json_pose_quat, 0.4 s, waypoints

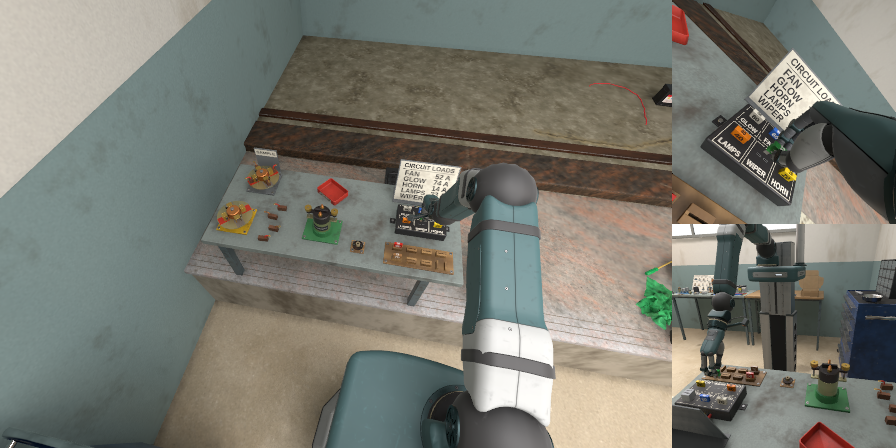R 706 73 104, 7 -2 -100, 99 12 7, 3, tips 15 38 124, 21 56 125, 4 57 125. Base. Camera 9 194 974, 54 17 -82, 29 -96 0
{"arm": {"position": [0.706, 0.073, 0.104], "rotation": [0.034, 0.662, 0.749, 0.018], "gripper": 0.003, "thumb": [0.015, 0.038, 0.124], "index": [0.021, 0.056, 0.125], "middle": [0.004, 0.057, 0.125]}, "base": [0.000, 0.000, 0.000]}

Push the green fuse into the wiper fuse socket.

{"arm": {"position": [0.718, 0.072, 0.079], "rotation": [0.036, 0.662, 0.748, 0.020], "gripper": 0.000, "thumb": [0.016, 0.052, 0.119], "index": [0.021, 0.047, 0.122], "middle": [0.004, 0.053, 0.123]}}
